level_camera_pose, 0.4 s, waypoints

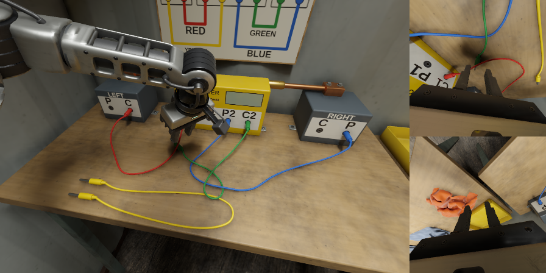R 466 211 42, 26 93 27, -72 0 69, 32. L -61 322 384, -24 92 30, -78 0 -63, 32. Base. Head 18 41. Camera 395, 0 65 76, 100 0 0
R617553260526593527428500569032 L485580346476592530422500437032 B500500500 E500500

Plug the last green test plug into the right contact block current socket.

R616553261526593527428500569031 L488582342476592530422500437032 E501500
